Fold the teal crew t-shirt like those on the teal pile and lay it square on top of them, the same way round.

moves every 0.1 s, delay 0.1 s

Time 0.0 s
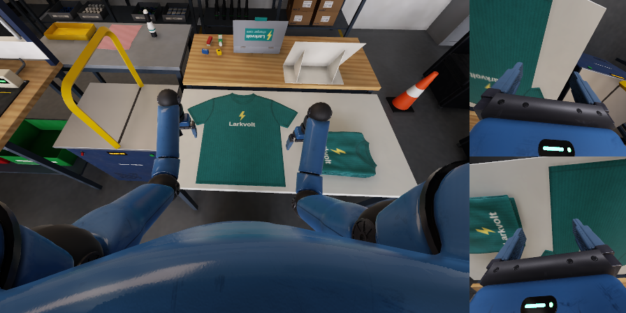C563 R573682356500600500400500493094e557647281 L439680370500600500400500493094e442638292 E496563

hold
B501500497
B504502490
B508503479
B512504469
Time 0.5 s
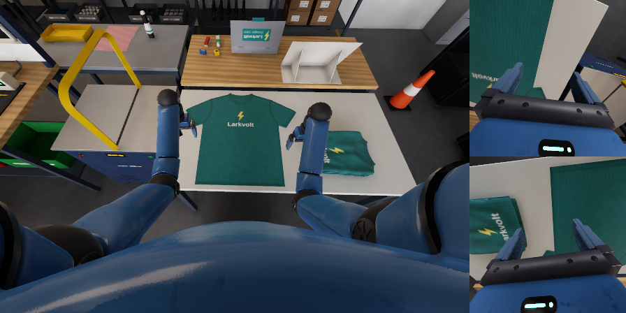C563 R572682356500600500400500493094e557647282 L439680370500600500400500493094e441638292 E496563

B515505460
B518507452
B521508443
R500500500 B524508437
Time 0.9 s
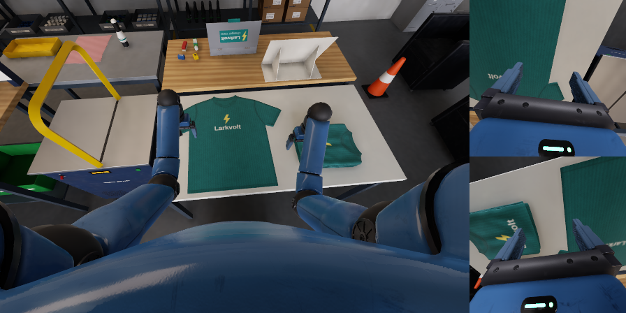C563 R573682356500600500400500493094e557647281 L439680370500600500400500493094e441638290 E496563

B526508431
B527509427
B528510424
B529510423
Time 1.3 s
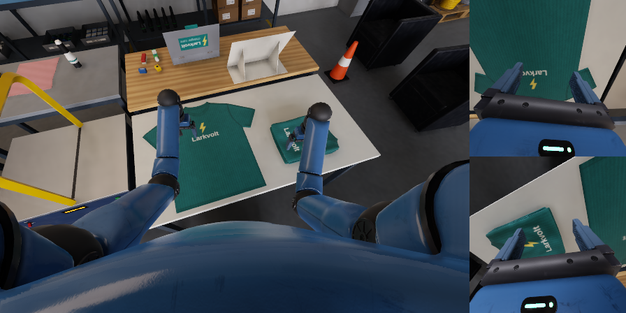C563 R573682356500600500400500493094e557647282 L439680370500600500400500493094e441638289 E496563

B529509423
B529509424
B528509426
L501499499 B526509430
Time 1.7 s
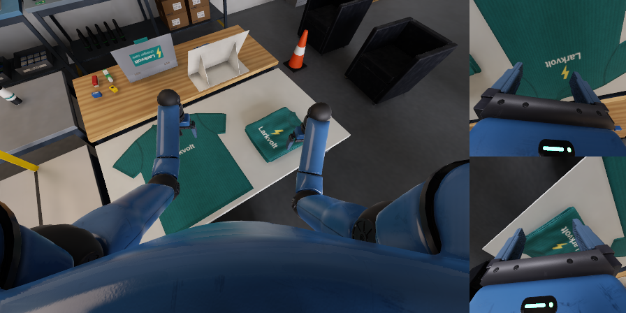C563 R573682356500600500400500493094e557647281 L439680370500600500400500493094e441638289 E496563

B524508435
B522507442
B519506450
B515506458
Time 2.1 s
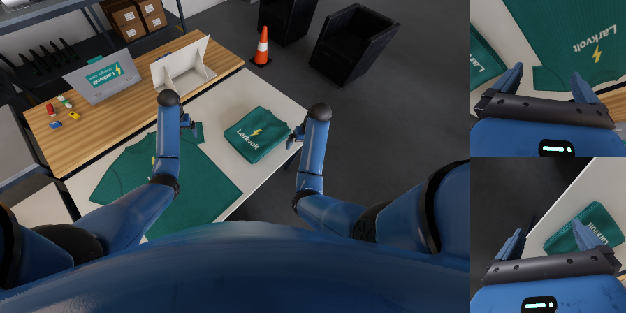C563 R573682356500600500400500493094e557647281 L439680370500600500400500493094e441638289 E496563

B512505467
B508503476
B505502487
hold
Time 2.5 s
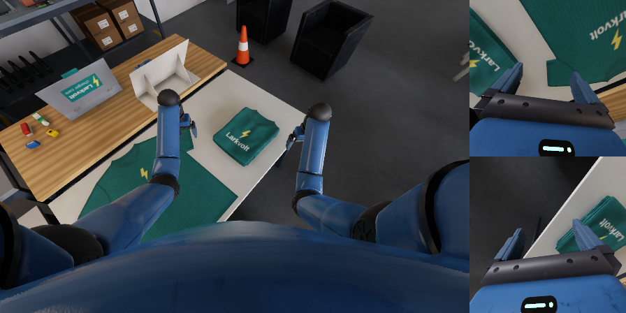C563 R573682356500600500400500493094e557647281 L439680370500600500400500493094e441638291 E496563

hold
hold
hold
hold
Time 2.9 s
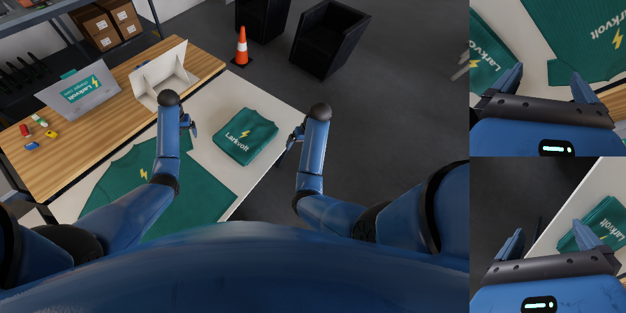C563 R573682356500600500400500493094e557647282 L439680370500600500400500493094e442638292 E496563

hold
E505500
E526498
E558496
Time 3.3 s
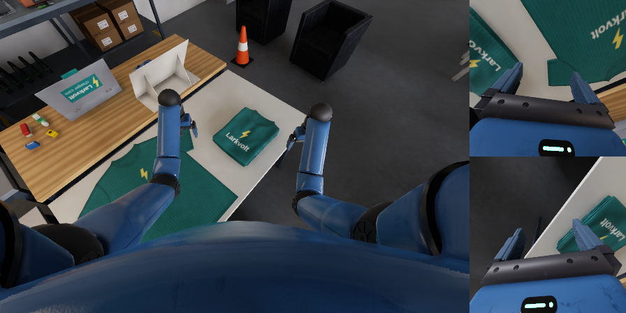C563 R574682355500600500400500494094e558647280 L440680371500600500400500494094e442638292 E497563

E589493
E607492
E606492
E585494
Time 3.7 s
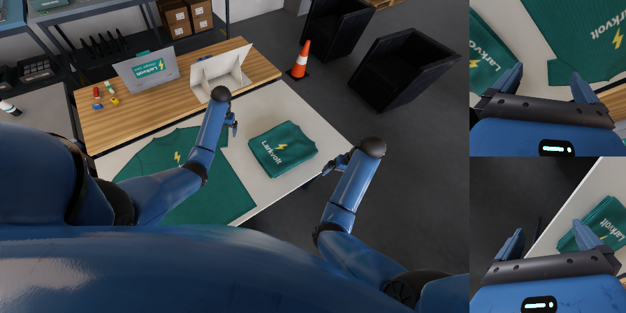C561 R613682318500600500405500531094e571647255 L495680382500600500405500531094e468639309 E518561

E552496
hold
hold
hold
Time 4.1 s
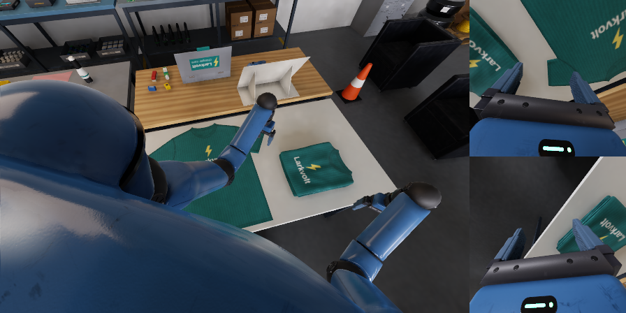C560 R630683289500600500415500553094e574648237 L529681379500600500415500553094e486639313 E532560

hold
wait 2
R492500500500498500466 L497500505501498500466
R483500501501497500500 L493500510502497500500
R478500501501496500500 L491500512503496499500
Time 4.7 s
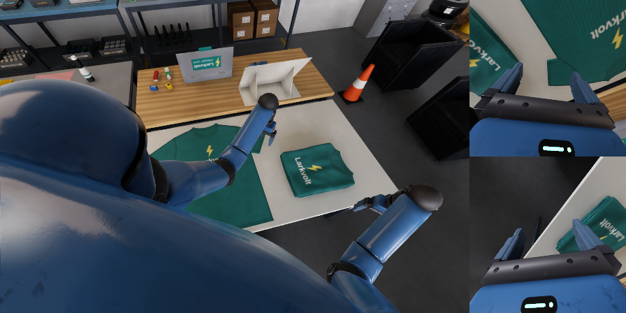C560 R629683288500600500415500552094e573648236 L529681379500600501415500552094e486639314 E532560

R476499502501495500500 L490500513503495499500
R474499502501495500500 L488500515503495500500
R473500502501495500500 L488499517504495500500
R471501502502494500500 L488500518504494499500
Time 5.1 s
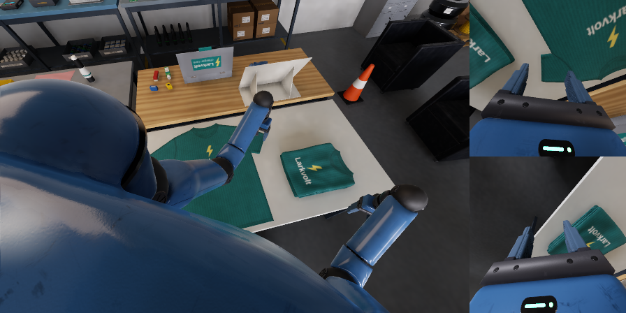C560 R618682289500600502411499546060e567650233 L525681385500600505411498546066e485639315 E532560

R469501502502493500500 L487500518504494499500
R467500502501493500500 L487500519505494499500
R466499502501493500500 L486500521505493499500
R465499502502493500500 L485500521504493500500
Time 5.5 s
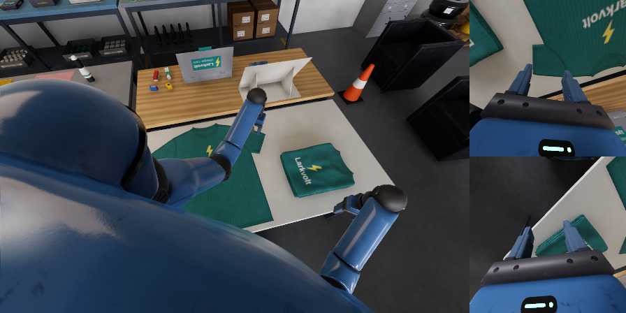C560 R604683290500600504407499537060e560652228 L520681394501599511407497538060e482638317 E532560

R464500502502493500500 L484500522505493500500
R463501502502493500500 L485500522505492499500
R462500502502492500500 L484500522505492499500
R461500503502492500500 L484500523505493499500
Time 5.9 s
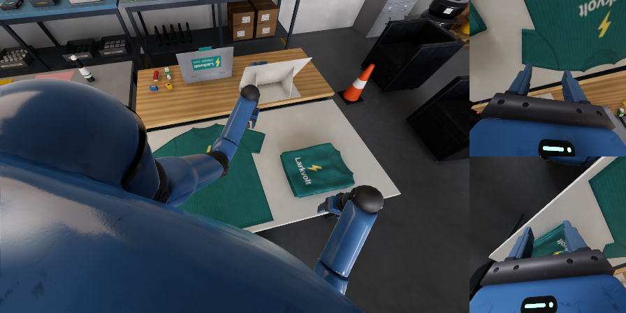C560 R588683291501600507404499526060e553653221 L513681403500598518404496526060e480637321 E532560

R461500503502492501500 L483499524506492499500
R461500502502492501500 L484499523506492499500
R461500503502492500500 L484500523505492499500
R461501502501493500500 L484500523505493500500
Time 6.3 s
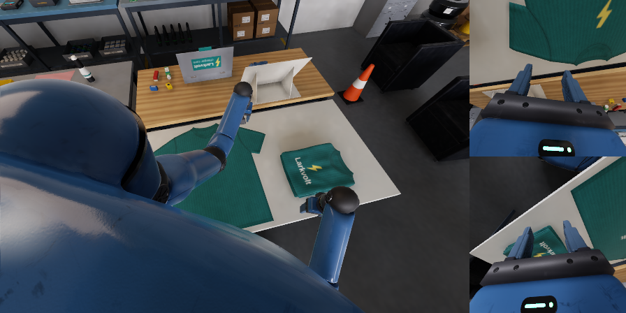C560 R571683292500600510401498514060e550653215 L506681414499597526401495514060e478635324 E532560

R462500503502493500500 L484500522505493500500
R463500503502492500500 L484500522505493499500
R463500502501492501500 L484499522505492499500
R464500502501493501500 L485500521505493499500
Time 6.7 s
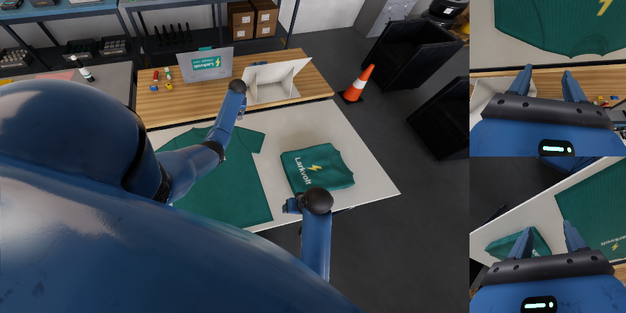C560 R554683294500599512400499502060e550653212 L498681424497594533400496502060e476632329 E532560

R466500503502493500500 L486500520505493499500
R467500503502493500500 L486499519504493499500
R468500502502493501500 L486499518504494500500
R470500502501494501500 L487499518504494500500
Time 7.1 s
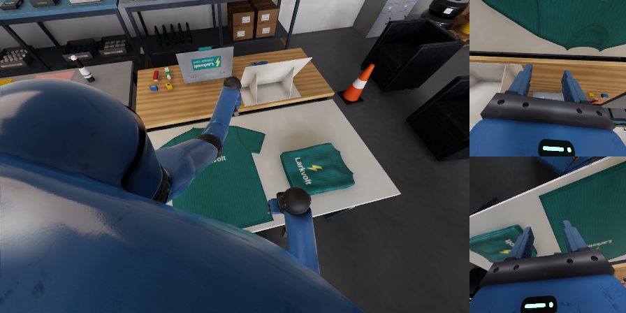C560 R538683295498599514400500491060e551653212 L492682433494592538400498491060e475628333 E532560

R472500502501495500500 L488500517504494499500
R474499502501495500500 L489499515504495499500
R476499501501495500500 L490500513503496500500
R478500501501495500500 L491499513503496500500
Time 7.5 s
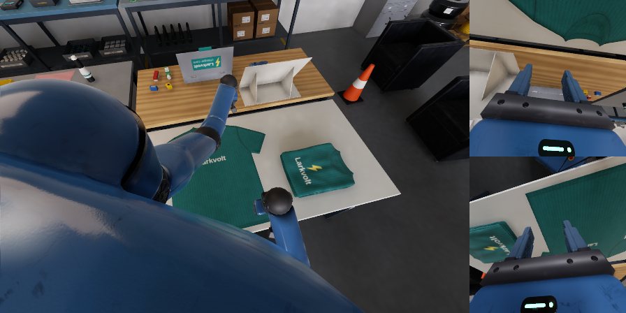C560 R526683295497599516401500483060e550653215 L486682441491590543402499482060e474624337 E532560

R482500501501496501500 L492499510503496500500
R490500500 L496499506
R497500500 L499500501
hold
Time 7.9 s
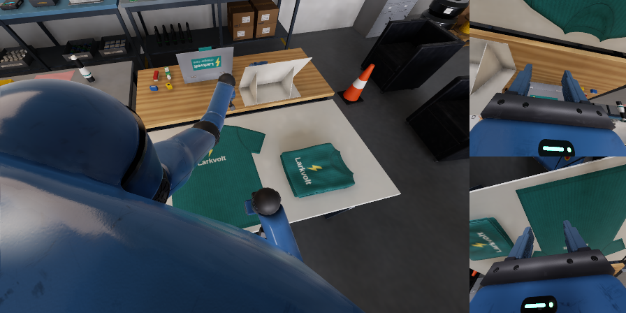C560 R518683296496598517403500478060e550653217 L483682445489588546403500477060e473621340 E532560

hold
hold
R500502500 L500502500
R500507500e500508500 L500507500e500508500
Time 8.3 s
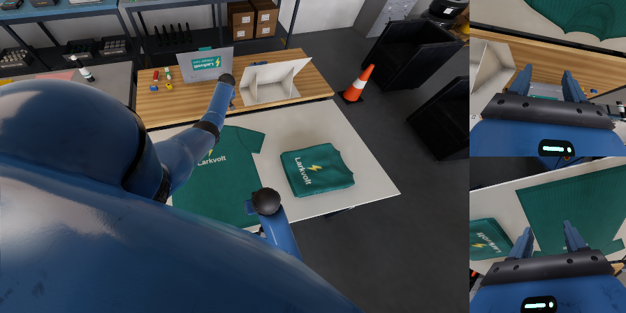C560 R518683296496598517403500478060e550653217 L483682445489588546403500477060e473621340 E532560

R500513499e500515500 L500513500e500515500
R500517500e500519500 L500518500e500520500
R500521500e500520500 L500521500e500520500
R500526500e501521498 L500526500e500520501
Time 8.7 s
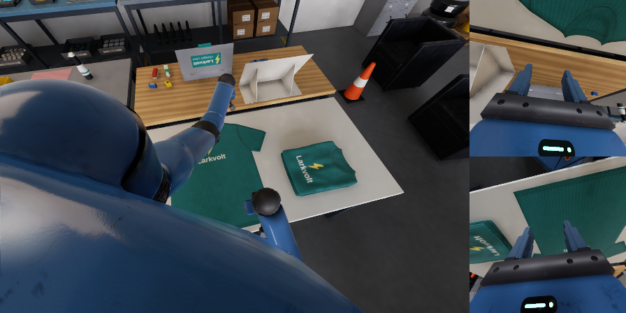C560 R518683296496598517403500478060e550652217 L483682445489588546403500477060e473620341 E532560

R500525500e501521498 L500525500e500520501
R500521500e500521500 L500520500e500520500
R500519500e500520500 L500518500e500521500
R500519500e500520500 L500519499e500521500
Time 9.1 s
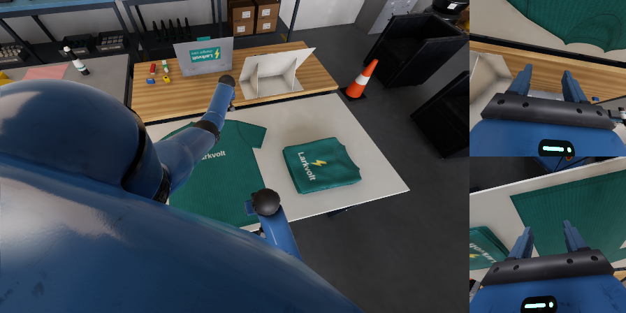C560 R518685296496599517403500478060e550652217 L483683445489588546403500477060e473620341 E532560

R500520500e500520500 L500521499e500520500
R500519500e500520500 L500519500e500520500
R500519499e500520500 L500519500e500520500
R500518499e500520500 L500518500e500520500
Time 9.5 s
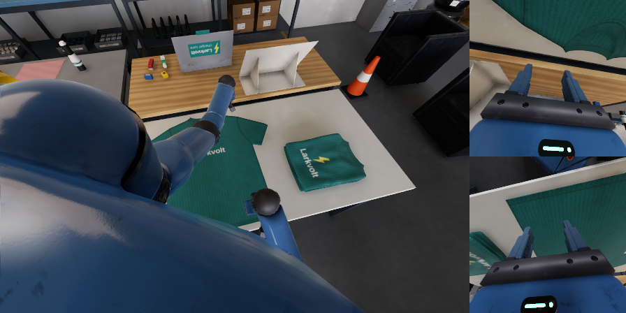C560 R518685296496598517403500478060e550652217 L483683445489588546403500477060e473620341 E532560

R500519500e500520500 L500519500e500520500
R500520500e500520500 L500520500e500520500
R500520500e500520500 L500520500e500520500
R500520500e500520500 L500520500e500520500
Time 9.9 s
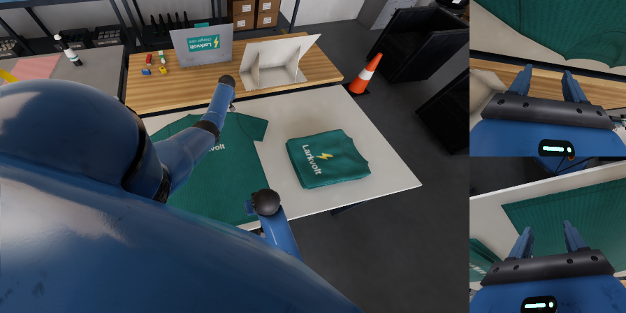C560 R518685296496598517403500478060e550652217 L483683445489588546403500477060e473620341 E532560

R500520500e500520500 L500520500e500520500
R500519500e500520500 L500519500e500520500
R500519500e500520500 L500519500e500520500
R500519500e500520500 L500519499e500521500
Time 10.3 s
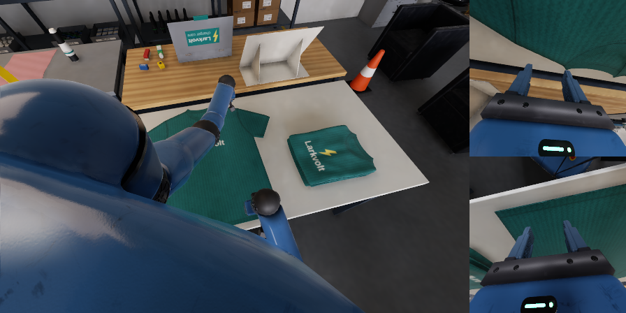C560 R518685296496598517403500478060e550652217 L483683445489588546403500477060e473620341 E532560

R500517499e500520501 L500516499e500521499
R499512499e499519502 L500512500e500520499
R499506500e499511502 L500506500e500512500
R500502500
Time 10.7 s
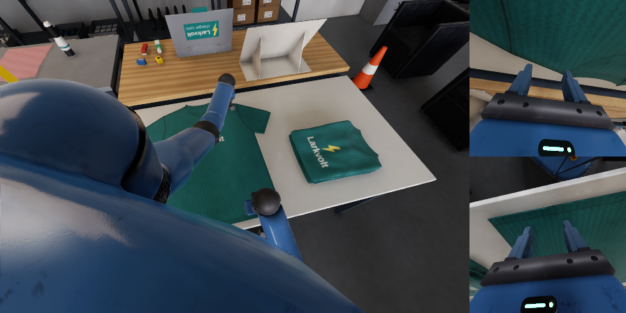C560 R518683296496598517403500478060e550653217 L483681445489588546403500477060e473620340 E532560

hold
hold
hold
hold
R500502500 L500503500
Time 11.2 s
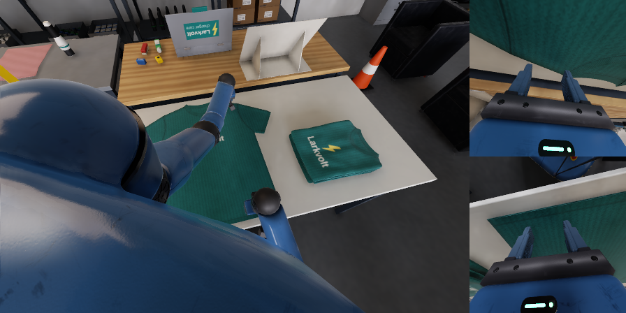C560 R518683296496598517403500478060e550653217 L483681445489588546403500477060e473621340 E532560

R500506500 L500507500
R500509499 L501509500
R501509499 L501509500500500499500
R501508499 L500508501
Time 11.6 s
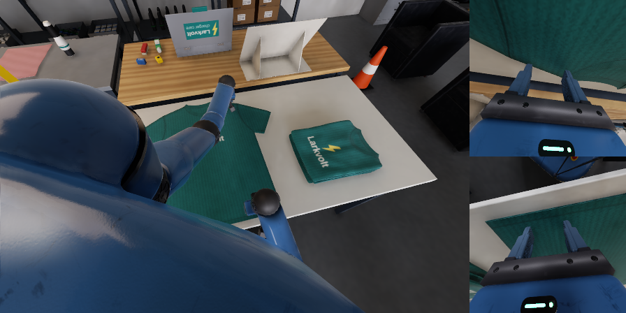C560 R518685296496599517403500478060e550653216 L483684445489588546403500477060e473621341 E532560

R500506500500500499500 L500505501
L500503501
R500504500
hold
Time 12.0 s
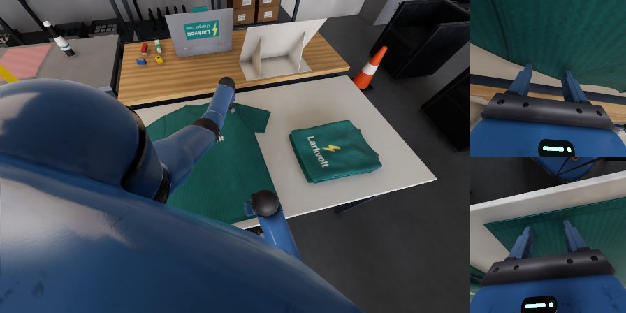C560 R518687296497598517403501478060e550653216 L483686446490588546403500477060e473619342 E532560

L500504500
R500503500
hold
R500504500 L500504501
hold
L499504500
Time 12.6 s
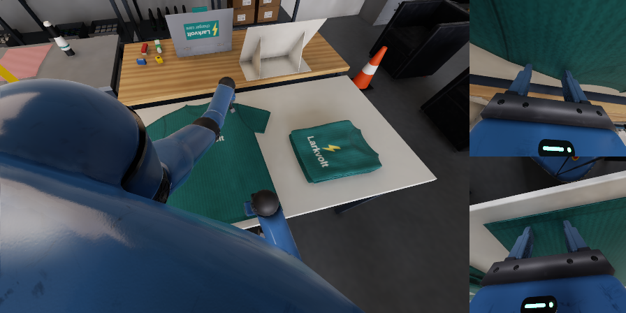C560 R518687296496598517403500478060e550653217 L483686446490588546403500477060e473619343 E532560

hold
hold
R500504500500500500497 L500504500500500500497
L500504500500500500496
L500504500500500500508
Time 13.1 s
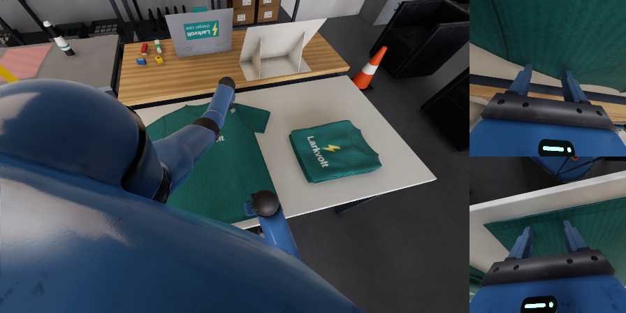C560 R518687296496598517403500478060e550653216 L483686446489588546403500477060e473619343 E532560

R500504500500500500508 L499504500499500500497
R500504500500500500497
hold
hold
